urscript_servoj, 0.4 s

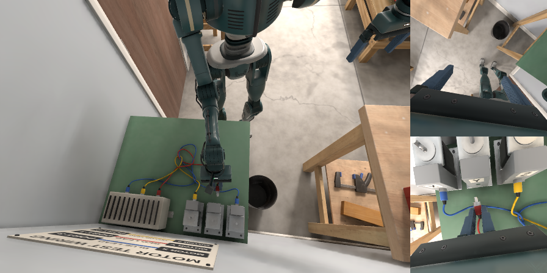R joints 35 -5 11 73 -12 -86 3, 602 -263 59, 34 -7 -94, -22 -98 -1, 14. L joints -24 126 38 115 123 -84 43, 374 283 371, 0 0 -100, 0 -100 0, 110. Torso joints 508. Base. Camera 718 -259 838, -41 0 -91, 22 97 -10
servoj([0.6029, -0.0906, 0.1912, 1.2750, -0.2049, -1.5038, 0.0598]) # right
rq_move(222) # right
servoj([-0.4227, 2.1934, 0.6644, 2.0147, 2.1414, -1.4627, 0.7454]) # left
rq_move(0) # left
set_torso([0.508])
set_base([0.000, 0.000, 0.0000])

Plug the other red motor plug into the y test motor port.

servoj([0.6325, -0.0976, 0.2036, 1.1993, -0.2563, -1.4592, 0.1690]) # right
rq_move(254) # right
set_base([0.000, 0.000, 0.0003])
